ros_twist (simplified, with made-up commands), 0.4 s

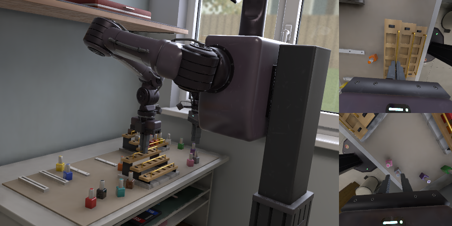R 387 -249 117, 0 0 -100, 87 -48 0, 29. L 422 28 108, 0 0 -100, -99 -14 0, 2. Base. Camera -401 857 470, 64 -75 -18, -74 -66 9

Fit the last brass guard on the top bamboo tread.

right_twist: {linear: {x: 0.000, y: 0.000, z: 0.000}, angular: {x: 0.00, y: 0.00, z: 0.00}}
right_gripper: {position: 0.029}
left_twist: {linear: {x: -0.002, y: -0.001, z: -0.017}, angular: {x: 0.00, y: 0.00, z: 0.00}}
left_gripper: {position: 0.000}
cmd_vel: {linear: {x: 0.000, y: 0.000}, angular: {z: 0.000}}
